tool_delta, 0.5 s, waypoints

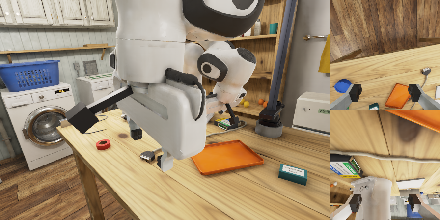R 184 281 708, -24 86 46, -89 0 -46, 80. L -35 146 252, -12 99 2, -55 -8 83, 80. Camera 383, -2 33 94, 100 7 0

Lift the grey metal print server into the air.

R493458520500500500500 L500500500500500500500
